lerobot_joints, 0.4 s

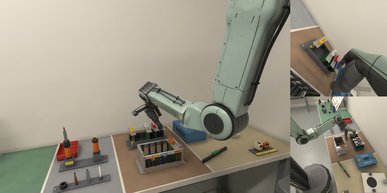R joints -13 4 96 -34 -71 14, 595 -2 952, -3 -42 -90, 99 -12 2, 38, tips 20 16 149, 19 95 149, 8 53 90, -14 48 79. Torso joints 832. Base. Camera -195 389 1340, 89 -37 -26, -39 -92 -5
{"j1.pos": -13.0, "j2.pos": 3.9, "j3.pos": 96.2, "j4.pos": -34.0, "j5.pos": -70.6, "j6.pos": 14.3, "grip.pos": 33, "thumb_x.pos": 19.6, "thumb_y.pos": 16.2, "thumb_z.pos": 148.8, "index_x.pos": 19.3, "index_y.pos": 95.0, "index_z.pos": 149.5, "middle_x.pos": 8.0, "middle_y.pos": 52.5, "middle_z.pos": 89.5, "ring_x.pos": -13.8, "ring_y.pos": 48.2, "ring_z.pos": 79.2, "t1.pos": 832.3, "forward.pos": 0.0, "left.pos": 0.0, "turn_left.pos": 0.0}

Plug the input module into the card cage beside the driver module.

{"j1.pos": -12.3, "j2.pos": 17.0, "j3.pos": 77.9, "j4.pos": -34.6, "j5.pos": -65.4, "j6.pos": 17.1, "grip.pos": 33, "thumb_x.pos": 20.0, "thumb_y.pos": 16.1, "thumb_z.pos": 148.6, "index_x.pos": 19.3, "index_y.pos": 95.2, "index_z.pos": 149.5, "middle_x.pos": 8.0, "middle_y.pos": 52.5, "middle_z.pos": 89.7, "ring_x.pos": -13.8, "ring_y.pos": 48.4, "ring_z.pos": 79.2, "t1.pos": 832.3, "forward.pos": 0.0, "left.pos": 0.0, "turn_left.pos": 0.0}
